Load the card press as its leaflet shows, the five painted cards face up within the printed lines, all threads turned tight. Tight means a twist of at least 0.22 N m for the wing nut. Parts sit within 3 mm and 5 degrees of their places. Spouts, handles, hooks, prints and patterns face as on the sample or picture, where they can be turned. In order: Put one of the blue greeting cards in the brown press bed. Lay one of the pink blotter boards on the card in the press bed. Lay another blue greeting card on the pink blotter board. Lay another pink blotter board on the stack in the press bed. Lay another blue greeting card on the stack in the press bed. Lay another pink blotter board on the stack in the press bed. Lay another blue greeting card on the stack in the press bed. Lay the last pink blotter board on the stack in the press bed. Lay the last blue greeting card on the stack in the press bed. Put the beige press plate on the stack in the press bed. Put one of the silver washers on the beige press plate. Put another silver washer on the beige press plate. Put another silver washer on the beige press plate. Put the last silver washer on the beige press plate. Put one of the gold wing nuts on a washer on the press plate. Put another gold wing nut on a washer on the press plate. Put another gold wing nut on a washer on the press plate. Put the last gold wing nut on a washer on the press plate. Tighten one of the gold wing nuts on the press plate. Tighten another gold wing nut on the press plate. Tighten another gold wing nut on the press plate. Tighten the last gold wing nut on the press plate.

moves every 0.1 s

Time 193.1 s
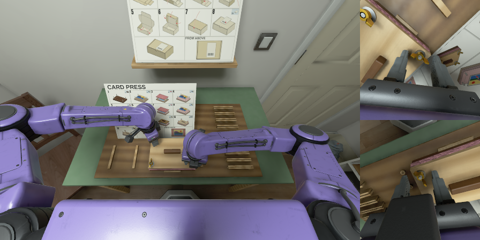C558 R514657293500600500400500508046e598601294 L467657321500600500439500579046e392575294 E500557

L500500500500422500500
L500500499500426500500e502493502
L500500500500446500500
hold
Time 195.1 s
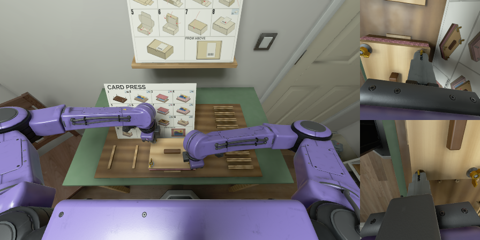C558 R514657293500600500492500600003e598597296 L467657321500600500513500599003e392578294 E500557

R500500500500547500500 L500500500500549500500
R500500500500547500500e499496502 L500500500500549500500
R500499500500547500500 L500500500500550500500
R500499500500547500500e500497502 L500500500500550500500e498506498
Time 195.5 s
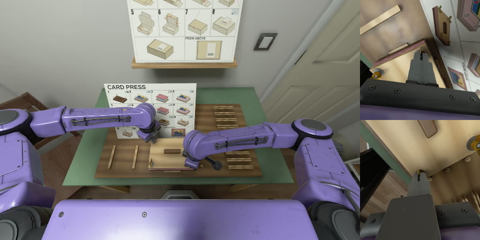C558 R514657293500600500544500590003e598596297 L467657321500600500564500577003e391579293 E500557

R500499500500547500500 L500500500500549500500
R500499500500547500500e500496502 L500500500500549500500
R500500500500499500500e500500500 L500500500500498500500e500500500
hold
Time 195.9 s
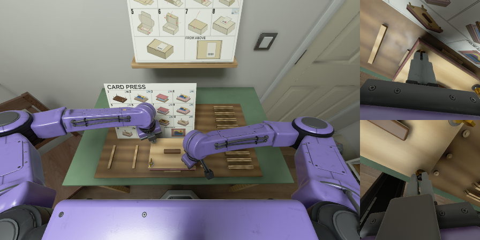C558 R514657293500600500576500565008e598594298 L467657321500600500591500541003e391580293 E500557

hold
hold
hold
R500500500500502500531 L500500499500511500500
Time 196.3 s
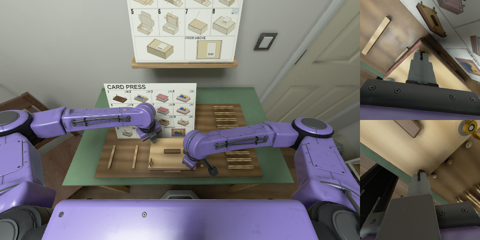C558 R514657293500600500563500578003e598595298 L467657321500600500582500557003e391580293 E500557

L500500499500522500500
R500500500500502500500 L500500499500531500500
L500500499500533500500e498504498
L500500499500533500500
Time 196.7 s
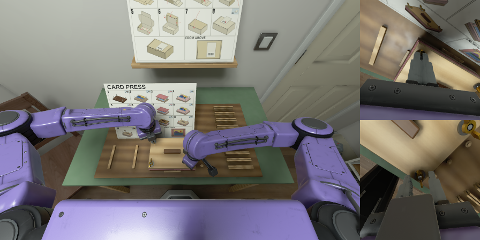C558 R514657293500600500564500577034e598595297 L467657321500600500595500531003e391580293 E500557

R500499499 L500500499500531500500
R500495499 L500500499500523500500
R500500500 L500500500500496500500
hold
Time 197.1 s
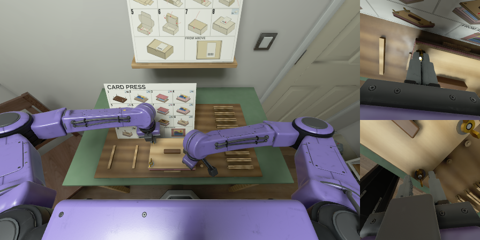C558 R514657293500600500564500576034e598594298 L467657321500600500599500510006e391581293 E500557

hold
hold
hold
R500495499500499500500 L500500500500502500531
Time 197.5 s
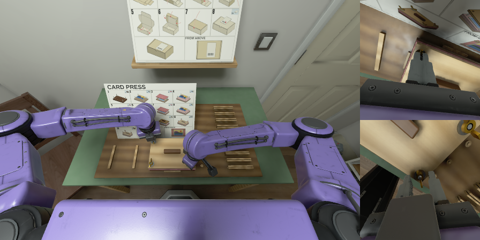C558 R514657293500600500564500576034e598595298 L467657321500600500598500521003e391580293 E500557

R500490500500497500512
R500484506500493500500
R501481515500487500500e502491502
R502484530500476500500e503495500
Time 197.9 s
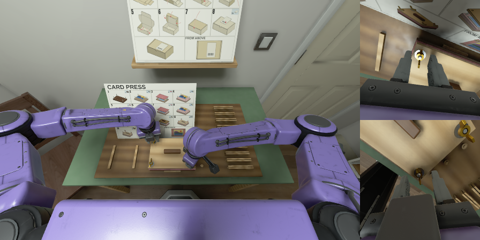C558 R514653295500600500559500581046e598592298 L467657321500600500598500520034e391580293 E500557

R503490543500466500500e502499499 L500499500
R504497551500460500500e500502499 L500495500
R504502553500459500500e498507499 L500491499500499500512
R504509543500466500500e496511498 L501486497500495500500
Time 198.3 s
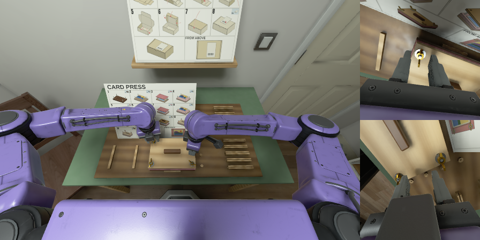C558 R515651310500600500522500598046e598592298 L467656321500600500598500519046e391580293 E500557

R503514531500475500500 L502483492500488500500e499494499
R502516517501486500500 L505484485500476500500e498493499
R502514507501493500500 L507489477500464500500e501491501
R509509497 L508494472499454501500e503491503
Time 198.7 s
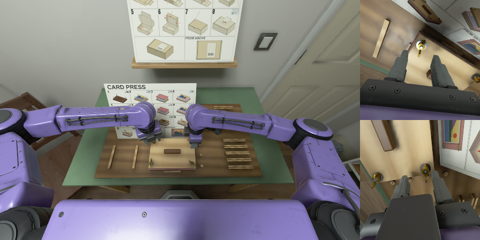C558 R516656318500600500499500600046e597596297 L468651317500600500591500541046e390577292 E500557

R517504490 L509498469499449501500e504492504
R518501484 L509500467499446501500e504494504
R512500480 L509501466500446500500e505493504
R499500480 L508503467500447500500e504494504
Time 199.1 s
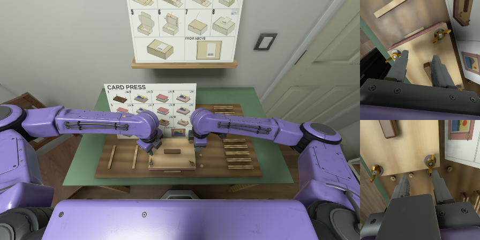C558 R521657314500600500499500600047e602596294 L471651306499600500552501585046e391575294 E500557

R487500482 L506504470500451500500e505497504
R475500489 L504509476500461500500
R468500496 L502514483500473499500
R467500505 L501514491500485499500
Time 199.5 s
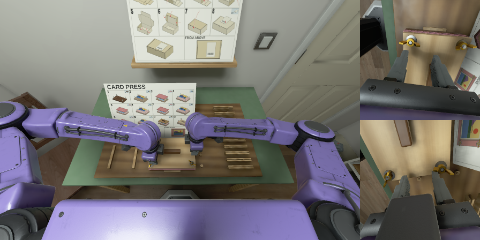C558 R515656310500600500499500600046e597597297 L473653298500600500507500600046e392574295 E500557

R468499512e471503514 L499513495
R477499518 L492508495
R488500521 L484504493
R502500521 L475501496e477501478
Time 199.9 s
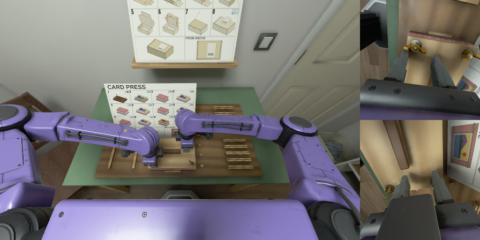C558 R507657315501600500499500600046e589597301 L471657296500600500501500600046e391576293 E500557

R513500517 L469500502e473501472
R524500511 L469500510e473500472
R531500503 L474500516
R534500495 L485500520
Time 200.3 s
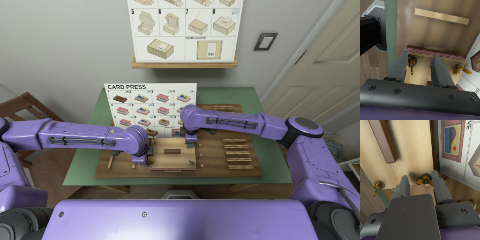C558 R513657319500600500499500600046e595597299 L462657298501600500501500600046e383576285 E500557

R533500488e529499482 L497500522
R523500482 L510500519
R512501479 L521500514
R498501480 L529500506e525501526
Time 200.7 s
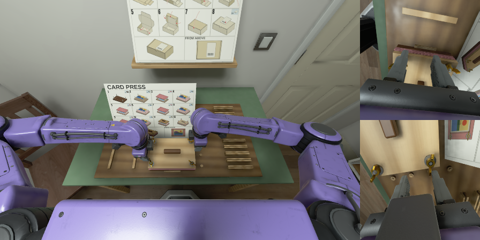C558 R521657314500600500499500600047e602596294 L463657304500600500501500600046e385575287 E500557

R487501482 L533499498e528504526
R476500489 L532499490
R469500496 L527500483
R467499505e469505516 L516500480
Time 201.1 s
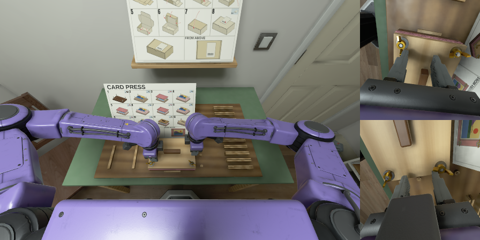C558 R515657310500600500499500600046e597597297 L473656302500600500501500600046e393576295 E500557

R468499511 L504500478
R477499517 L491500480
R488499520 L481500485
R502499521 L472500493
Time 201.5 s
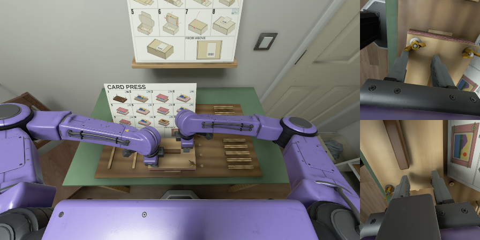C558 R507657314501600500499500600046e590598301 L472657296500600500501500600046e392576294 E500557

R513500518 L468500501e470501471
R524500511 L467500509
R530500503e527500486 L472500515
R533500495e530500483 L483500520
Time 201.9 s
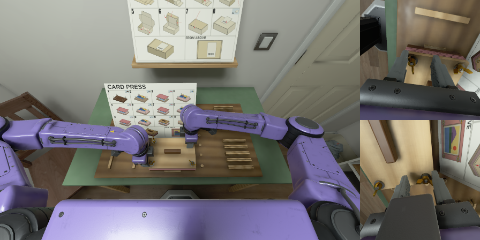C558 R513656319500600500499500600046e595597299 L462656298501600500501500600046e383575285 E500557

R532501488 L495500521
R524501482 L509500520
R513501479 L519500515
R498501480 L527500508
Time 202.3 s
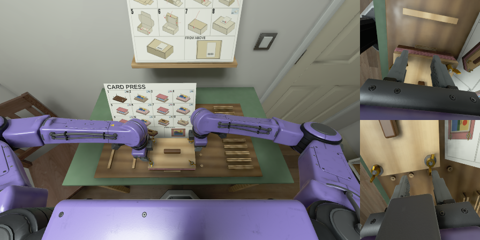C558 R521657314500600500499500600047e602596294 L462657304500600499501501600046e384575287 E500557

R486500482 L532500500
R476500489e480505511 L532499491e526503524
R470500496e473506514 L529499485
R467500505e470506515 L518500480
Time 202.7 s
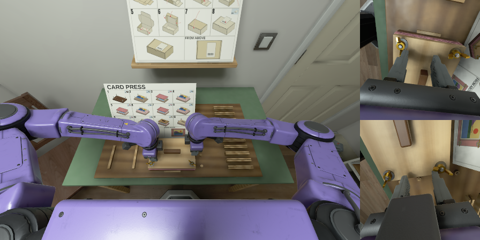C558 R515657310500600500499500600046e597597296 L472657302500600500501500600046e393575295 E500557

R467499511e470503515 L506500478
R476499518e477502511 L493500479
R488499520e487501506 L482500484
R502499520 L474500492
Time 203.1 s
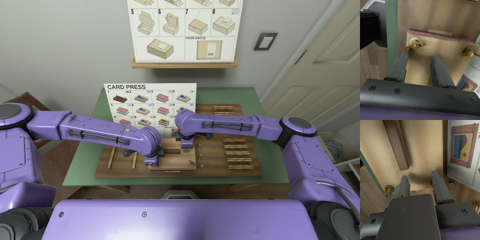C558 R507657315501600500499500600046e590598301 L472657296500600500501500600046e393576295 E500557

R512500518 L470500498
R512500512 L476500501
R508500506
L495500501
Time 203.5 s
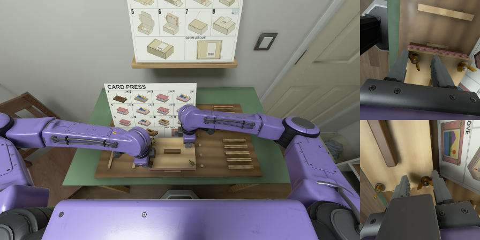C558 R510657319500600500499500600046e592598300 L465657296501600500501500600046e385575288 E500557

hold
hold
hold
hold
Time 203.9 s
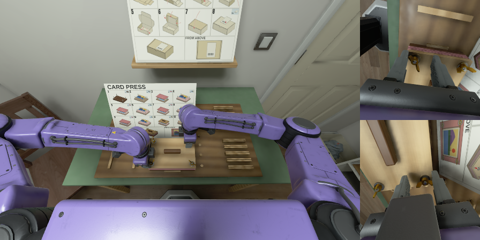C558 R510657319500600500499500600046e592597300 L464657296500600500501500600046e385575287 E500557

hold
L501500502
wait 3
R512500500 L492500508
R523500498500501500500e521499489 L485500515
